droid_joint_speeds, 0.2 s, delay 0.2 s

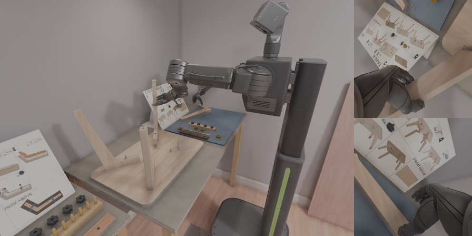R joints 77 58 -99 98 35 -73 66, 556 -382 116, -10 -33 -94, 96 -28 0, 66, tips 13 0 104, 18 79 106, 3 79 105, -10 79 103, -23 80 90. L joints 97 16 -121 91 25 -62 16, 656 49 219, 72 62 -32, -52 78 35, 36, tips 13 -14 104, 17 -63 105, 4 -62 106, -10 -61 103, -23 -60 91. Torso joints 758. Base. Camera -29 952 605, 47 -79 -39, -86 -50 -1

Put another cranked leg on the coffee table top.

[0.00, 0.00, 0.00, 0.00, 0.00, 0.00, 0.00, 0.17, 0.000, 0.000, 0.000, 0.000, 0.000, 0.000, 0.000, 0.000, 0.000, 0.000, 0.000, 0.000, 0.000, 0.000, 0.000, -0.11, -0.01, 0.01, -0.05, -0.10, 0.00, 0.03, 0.73, 0.000, 0.000, 0.000, 0.000, 0.000, 0.000, 0.000, 0.000, 0.000, 0.000, 0.000, 0.000, 0.000, 0.000, 0.000, 0.000, 0.000, 0.000, 0.00]
